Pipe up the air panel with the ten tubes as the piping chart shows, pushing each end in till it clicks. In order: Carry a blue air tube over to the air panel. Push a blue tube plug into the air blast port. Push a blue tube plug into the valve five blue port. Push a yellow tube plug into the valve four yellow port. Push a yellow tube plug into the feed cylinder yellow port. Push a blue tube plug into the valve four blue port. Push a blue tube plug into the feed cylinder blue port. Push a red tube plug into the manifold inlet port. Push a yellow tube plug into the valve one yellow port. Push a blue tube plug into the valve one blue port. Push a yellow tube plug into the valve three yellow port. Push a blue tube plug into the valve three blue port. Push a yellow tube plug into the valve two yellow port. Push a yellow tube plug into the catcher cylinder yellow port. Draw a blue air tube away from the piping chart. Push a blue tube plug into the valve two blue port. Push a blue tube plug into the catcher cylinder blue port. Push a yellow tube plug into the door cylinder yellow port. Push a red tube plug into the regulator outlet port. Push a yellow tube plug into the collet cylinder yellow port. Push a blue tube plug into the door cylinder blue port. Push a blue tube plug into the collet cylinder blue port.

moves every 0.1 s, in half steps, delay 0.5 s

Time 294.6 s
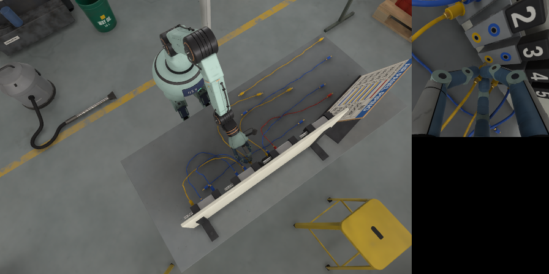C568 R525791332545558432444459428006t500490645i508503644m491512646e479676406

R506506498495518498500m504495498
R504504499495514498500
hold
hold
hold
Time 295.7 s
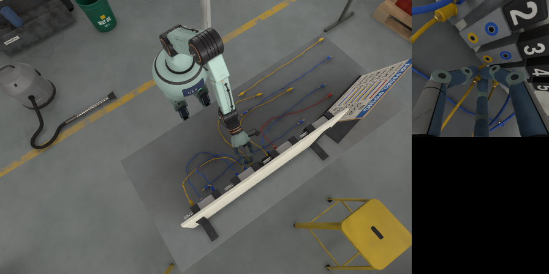C568 R526792332537555425434458437006t500489645i506504644m490511647e484678407

R501502496
R501502496
R501502496
hold
R501500497
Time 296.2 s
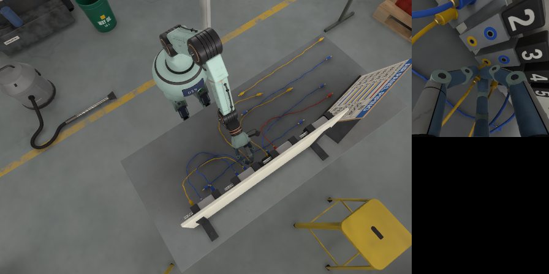C568 R527791331540555427438458434006t500489645i506504644m490511647e483678407

R503498497
R503498497
R503500497
R502500495
R504500494t500505498i499499499m505495497
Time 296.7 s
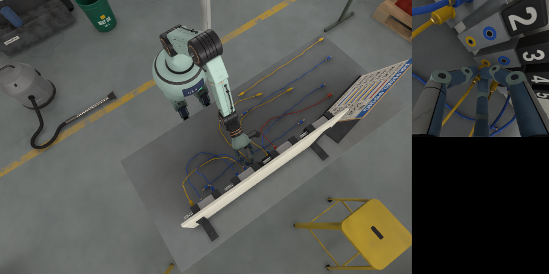C568 R527792329540555427438458434006t500489645i506504644m490511647e483679406

R504500494t500507497i497498498m507494496
Rt500508496i496498497m508494495
R502500495t500509495i496497497m510493494
Rt500510495i495496497m511492494
Rt500510495m511492494
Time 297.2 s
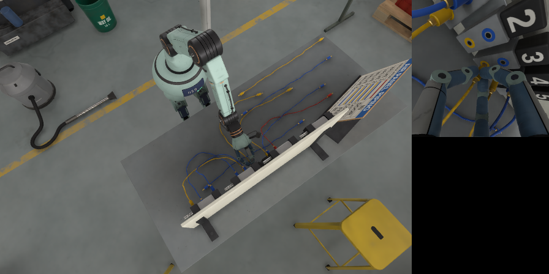C568 R528791329540555427438458434006t500489645i506504644m490511647e483679406

Rm510491494
Rt500502499i498498499m504491496
Rt500501500i499499499m502492497
Rt500496503i506503504m496499502
Rt500495503i507504504m494500502
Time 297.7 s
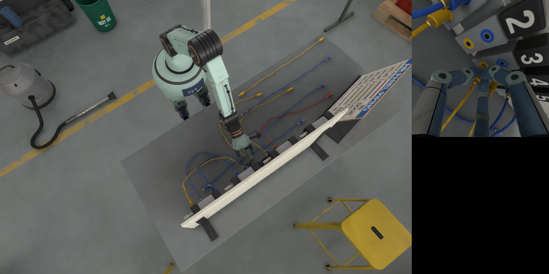C568 R528791328540555427438458434004t500491644i505503643m492512646e483679406

R501502502t500492502i508505503m492501502
Rt500492501i507505501m492501501
Rt500494500m493500500
Rm493499500
hold
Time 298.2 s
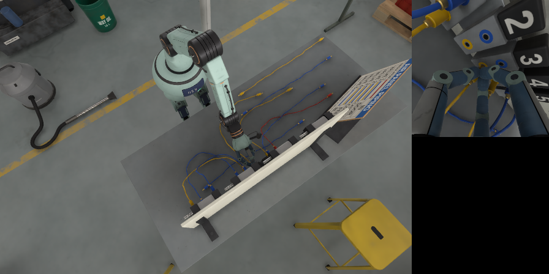C568 R528791328540555427438458434002t500491645i507503644m494509645e483679406

Rm496499500
R500500500499498498500
R498504501489496493500m501500500
R497508503478496486500m502500500
R496512506472496482500
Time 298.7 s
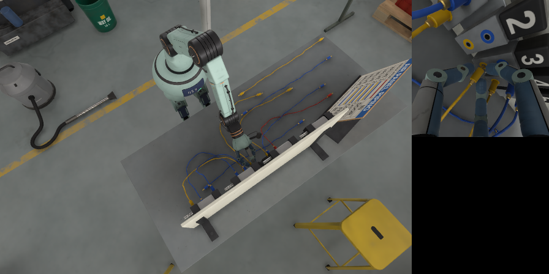C568 R528792328540555427438458434021t500481647i516509647m484510647e483679406

R495510504470494481500
R495510504470494481500m501500500
R495512504470494481500
R495510504472494482500
R495508504475496483500
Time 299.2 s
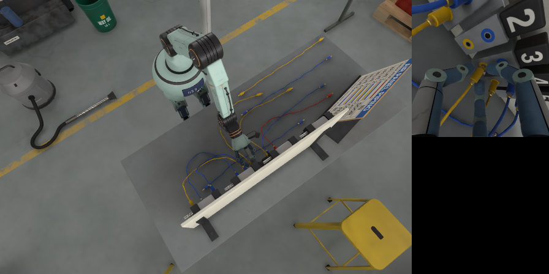C568 R528792328544547424437456436023t500481647i516510647m482510647e484682403

R497506503485498488500
R500502500494498496500
R500500500
hold
Rt500506500i496497500m504497500
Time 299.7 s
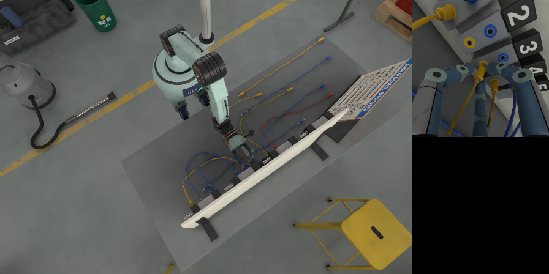C568 R527794329553518417432451446022t500481647i516510647m483510647e486698395

R501500497
R502500495t500506500i496497500m504497500
R501500496t500506500i495497500m505497500
Rt500506500i495498500m505497500
R501496497t500501500i495497500m500500499
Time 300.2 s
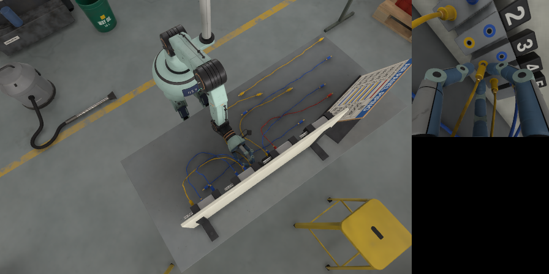C568 R527794329555510417431450448022t500481647i516510647m483510647e486703393

R502492495t500507496i492496495m509495495
R507494491t500517490i481489486m521488486
R510498486t500525483i472484476m531483476
R511498483t500526483i471483475m533482473
R511498483i472484476
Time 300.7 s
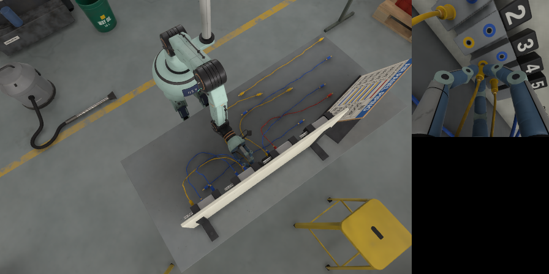C568 R527794328555510417431450448010t500488648i511506648m487507648e486703393

R512498481t500524484i472484477m532482475
R512500481
hold
hold
hold
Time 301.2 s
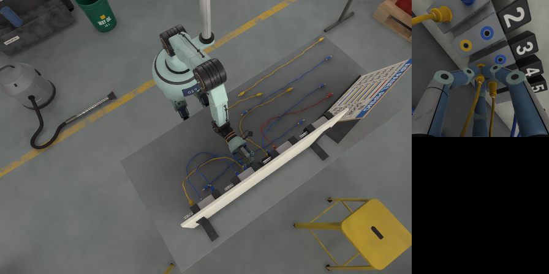C568 R528793327555510417431450448006t500491646i508505645m488507646e486702393

R502498495
R498498501t500519488i477487483m525486482
R498498501t500507496i492495495m509495495
R498498501t500499500i501500500m499500500
Rt500497500i503502500m498502500
Rt500497500i503502500m498502500
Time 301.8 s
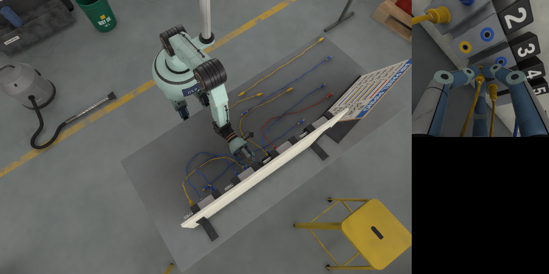C568 R529793326555511417431450448006t500490646i508504645m488507646e487703393

hold
Ri501501500
Rm501500500
R499500503t500494500i505503500m497502500
R494494519t500492500i507504501m495503500
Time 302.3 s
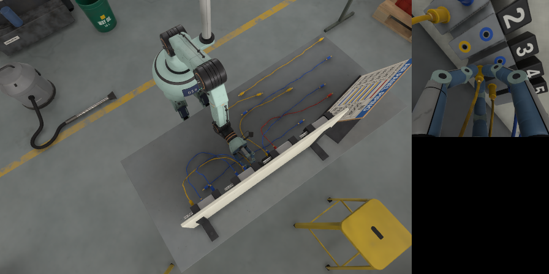C568 R528793326555510417431450448012t500487647i511505646m486507647e486702393

R486484539500502500500i507504501
R485470558503510501500
R488458574505518502500
R496456580506526506500i501501500
R504460577508534506500
R509468573510538505500
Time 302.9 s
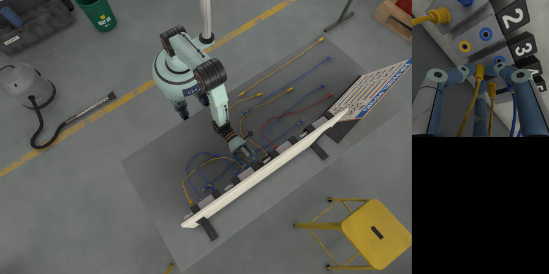C568 R528793328555510417431450448021t500481646i515508646m483510646e486701393

R513474572510538505500
R514478569512538504500
R514482565511538502500
R517486562511538502500
R519488561511538502500
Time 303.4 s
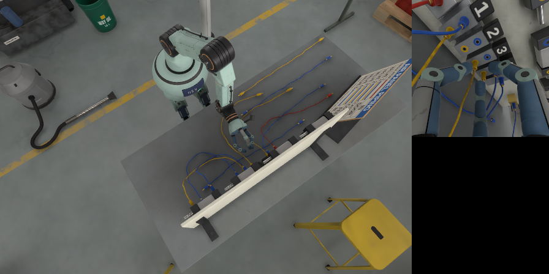C568 R525783346539516409424451459029t500478646i520511647m480511647e495687408

R517490562513538500500
R517492560512538498500
R519496559512538498500
R521498558512538498500
R521500558512538498500
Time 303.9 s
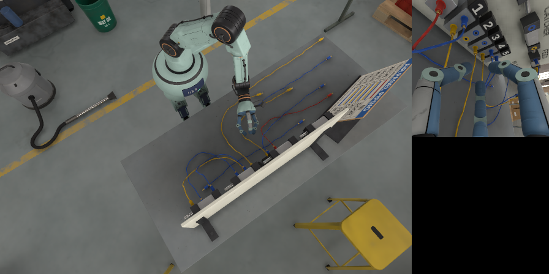C568 R528778365506527404415452481029t500478646i520511647m480511647e506677432

R521504558511538496500
R519508559511536496500
R519510561511536494500
R519516561511536494500
R519524561510536492500
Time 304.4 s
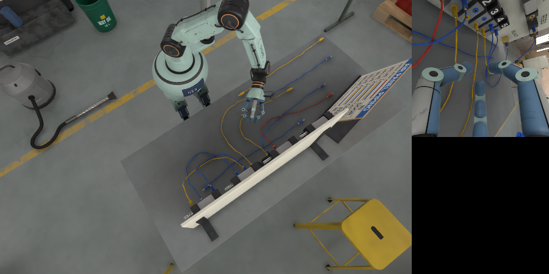C568 R532777381475537411411454506029t500478646i520511647m480511647e510675445

R519532559510536492500
R517542555510536492500
R512558545507534491500
R505568532506532492500
R496562514504522494500
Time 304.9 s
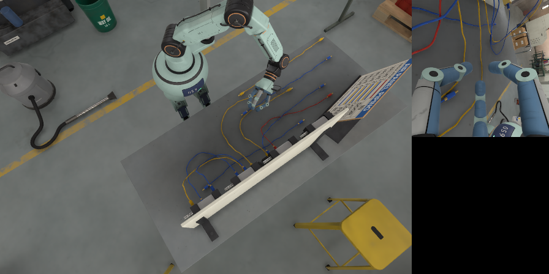C568 R536779398449548428415456530029t500478646i520511647m480511647e516681451

R492548503503512497500
R493526498
hold
hold
hold
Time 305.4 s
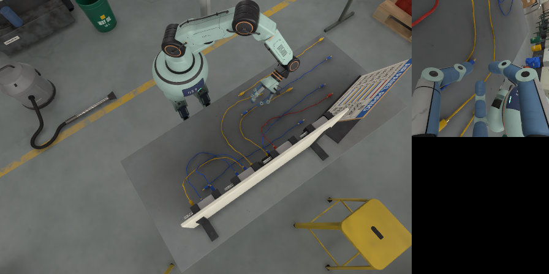C568 R540792412434557451426459553029t500478646i520511647m480511647e524693451

R488502491t500511500i490494500m510494500
R475506483t500503499i496498499m504498499
R464512477t500503500i497498500m503498500
R462518475t500503500i497499500m503498500
R467524478t500505499i495497498m505497498
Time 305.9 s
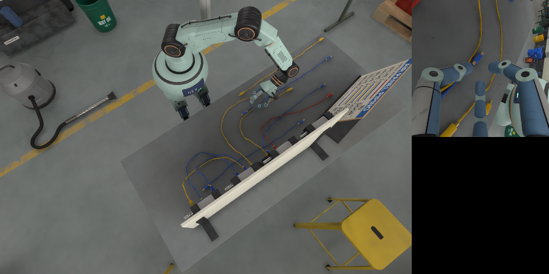C568 R539799413432558455428459556029t500478646i520511647m480511647e525697449

R477530483t500503500i496498500m504498500
R486528490t500501500i497498499m503499499
R495522498t500504499i495497498m505497498
R498512501t500501500i499499500m501499500
R499504503t500503498i496498498m503497498
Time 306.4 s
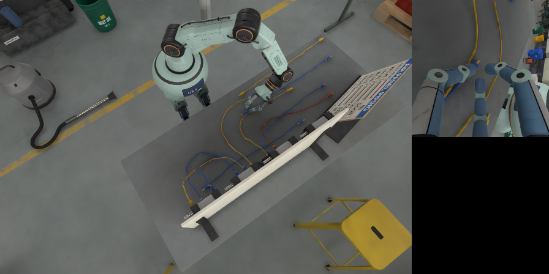C568 R531802408432558455428459556016t500485646i514508647m486508647e524696446

R491502512t500505498i494496497m506493496
R485502522t500506497i492496496m508492495
R480502528m508493495
R482498528i497498497
R495484521t500501499i501501500m503496497
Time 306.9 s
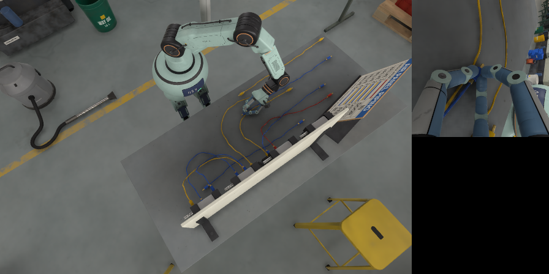C568 R528807406432558455428459556006t500488646i509505645m491507645e525699444

R510470516t500493501i509506502m494501500
R528468520t500488502i514509504m488506502
R540478528t500489502m488507503
R540490528
R531498521
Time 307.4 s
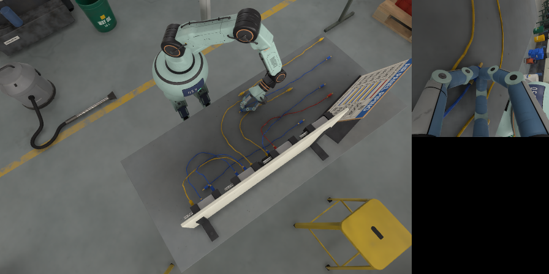C568 R525807412432558455428459556000t500490645i505502643m493506645e524696446

R516500509t500499500
R505502502
hold
R500500500
R497500499
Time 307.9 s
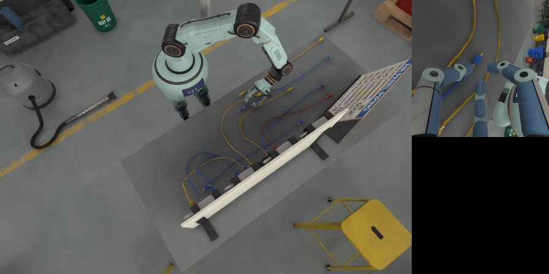C568 R533801418432558455428459556027t500478647i518511646m481511647e525694451

R488502491
R479506484500498500500
R469512479500496500500
R464518477500494500500
R469524479
R477530483502496499500
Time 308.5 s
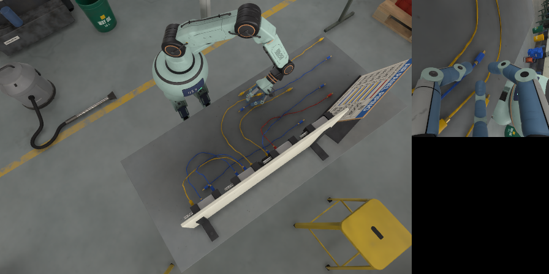C568 R534801418432558455428459556029t500477646i519511647m480511647e525696452

R488528489
R494524496t500506500i495497500m505497500
R496522499t500508502i490494500m509493500
Rt500502503i494497500m503494501
R496516499t500494502i496498497m499494499
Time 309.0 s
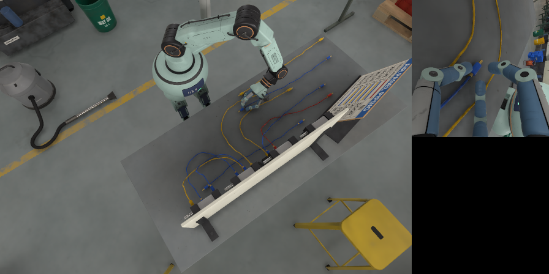C568 R526805413434558453426459554029t500477646i519511647m480511647e524695448

R494516500t500496500i495497495m502491495
Rt500497500i493496495m505490495
Ri495497497
R496510501t500499502i495497498m505490497
hold
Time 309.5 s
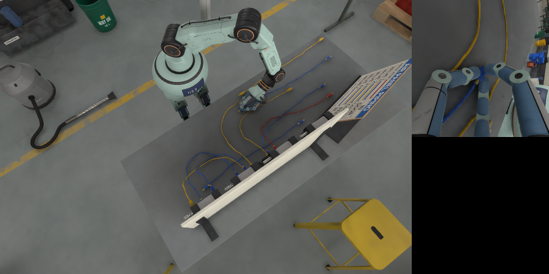C568 R525809412434559452425459553010t500492644i512507647m490513647e525697447

R498508501
hold
hold
R496506499
R496502499
R498498501500502500500
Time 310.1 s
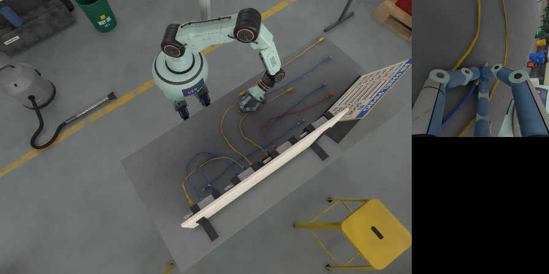C568 R525809412434559452425459553007t500491642i509505644m491513645e525697447

R498490501
R500480500t500504499i498499499m508491495
R503468501t500504499i500500501m504495498
R505456502t500502500i504502503m499498500
R506452504t500502499
R504456505i502502501m500496499
R501474504t500503499i499500500m502496499
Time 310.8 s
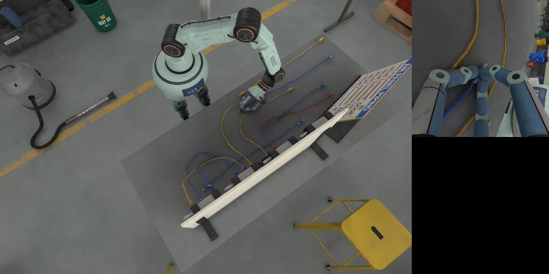C568 R525808412434559453426459553006t500488645i506503642m490510645e524696447

hold
R502500499
hold
hold
R480494486499502503500
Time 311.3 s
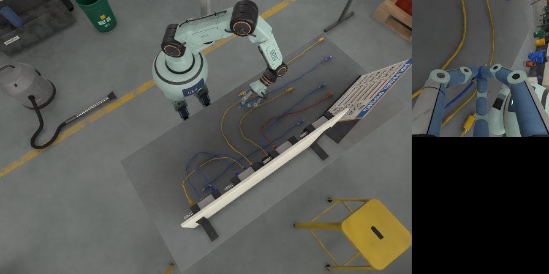C568 R526797412434559453426460553009t500487645i509505644m489510646e521688449

R458490470497502503500
R438484456498504505500
R427482449496506506500
R421480443496506506500
R419480444496506508500t500504498i499499499m505497498
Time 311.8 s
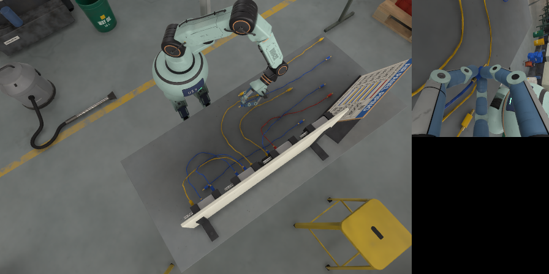C568 R526796413434559453426459553008t500488646i507504644m488510646e520687449

R419478444496504508500t500505498i498499499m506496498
R419478444496504506500t500506497i497498498m507496497
R417476444496502506500t500507497i496498498m507495496
R419476444496500506500t500507496i496498498m508494496
R419476444496500506500t500508496m508493495
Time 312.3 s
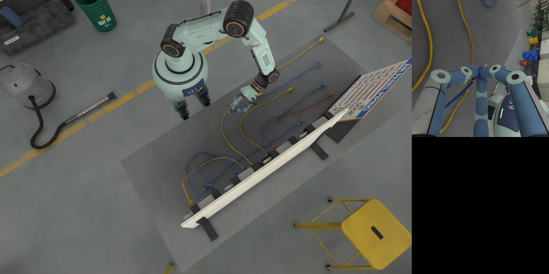C568 R509792401430554454430458558008t500488646i507504644m488510646e514682440

R417476444496498506500i496497498
R417476446498496505500t500504499m507490495
R420474448498494505500t500503499i496497498
R418472448498494505500t500498503i504502504m497498502
R416470449496494506500t500499501i501501502m499499501
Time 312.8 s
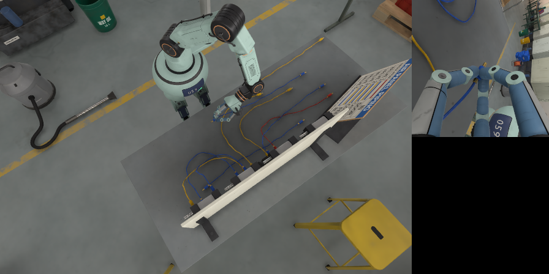C568 R486786386425549455434456561005t500490645i505503643m491511646e503676429

R420468448496490506500t500499502i503502503m498500502
R430470452495490504500i501501501
R463482473497494503500
R491494493
hold
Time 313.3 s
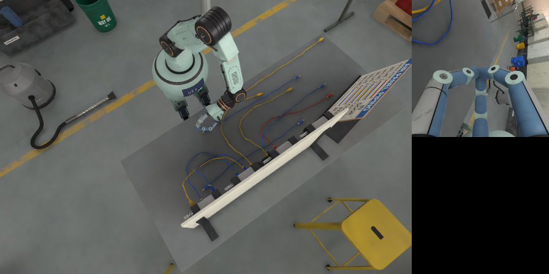C568 R464779371425544451434455560000t500491645i506503644m493505645e489670421

R503498501500500500500t500495500i505503500m495503500
R512490509t500488500i511507500m489507500
R526482519501502497500m490506500
R547486532502504495500
R565496545504504494500
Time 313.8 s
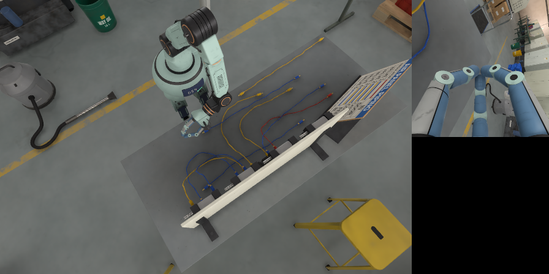C568 R450773362426541446432454558004t500490647i508505647m491505647e479666418

R576508552506506494500
R581520556507508491500
R579534555507508489500
R576544552507508489500
R568558548507506489500
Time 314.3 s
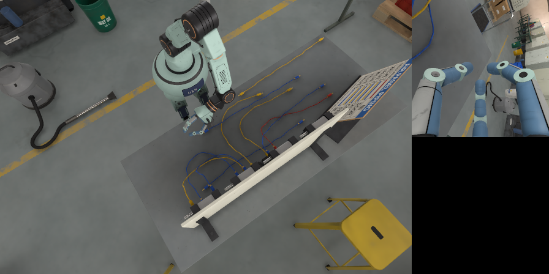C568 R455770366426543447432455558027t500478647i518511646m482511647e481663422

R559570541507506489500
R540578528507506491500
R520576514506504492500
R503564503
R495548498501502497500
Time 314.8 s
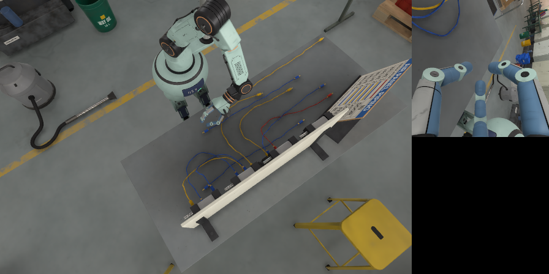C568 R476777380427551454432457560029t500478647i519511647m481511647e492666429

R493524498
hold
R500500500
hold
R497502499
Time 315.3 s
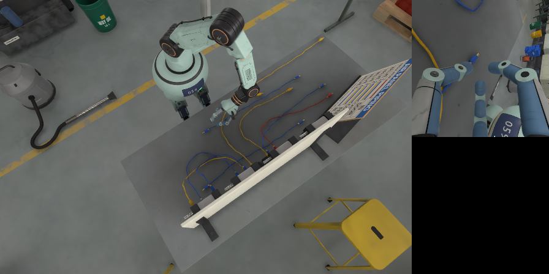C568 R486796387429558459432459561029t500478647i519511647m481511647e504678427

R487504494
R474508486
R464516481
R460526478502498499500
R468534482
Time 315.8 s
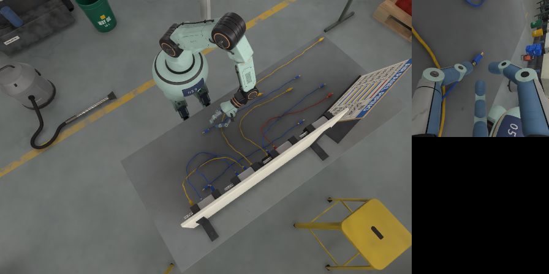C568 R485799387429558460432459561029t500478647i519511647m481511647e505681425

R476538487
R485534495
R493526498t500507500i495497500m505497500
R496522501t500508502i490494500m508493501
R496520499t500499502i496497499m500496500
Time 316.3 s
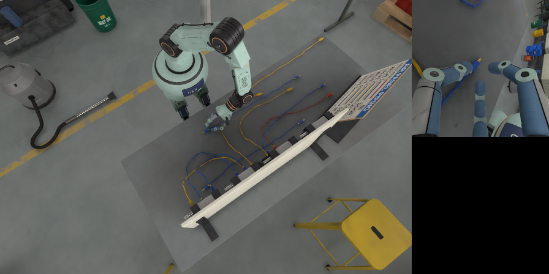C568 R478803383430559460432459560029t500478647i519511647m481511647e503683420

R497516499t500495501i496497497m499494498
R496516499t500497500i495497496m503491496
Rt500498501i493496496m505489496
R498512501
R496510501t500499501i495497497m505489496
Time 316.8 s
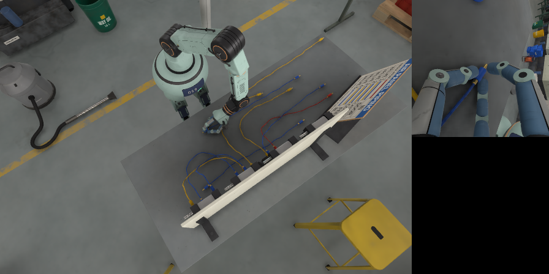C568 R475809381430558459432459560013t500491644i516509647m489513646e504688416

R498508501
R498508501
R498506501
hold
hold
R498502501
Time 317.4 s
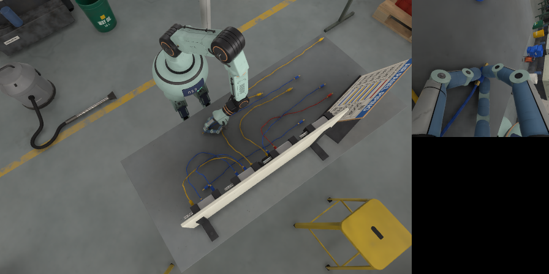C568 R474809381430558460431459560008t500492642i510505644m490514645e504688416

R498496501
R500488500i497499499
R502480499t500503499i500500501m506492496
R503468501t500503500i501501502m502496499
R503456503t500500501i504503502m499497500
R506452504t500501500
R506456504t500502499i501501501m501497500
R503474503
